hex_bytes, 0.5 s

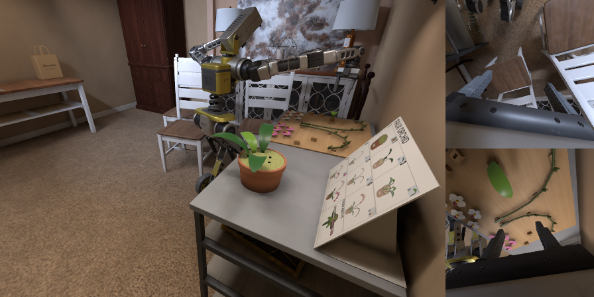R 674 256 1195, -23 95 -20, 66 0 -75, 64. L 57 198 1787, 11 99 9, -65 0 76, 110. Base. Camera 1244, 0 46 89, 100 0 0

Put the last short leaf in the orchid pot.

7EB80A80580080080069F7FB7F180280080080000080080099B
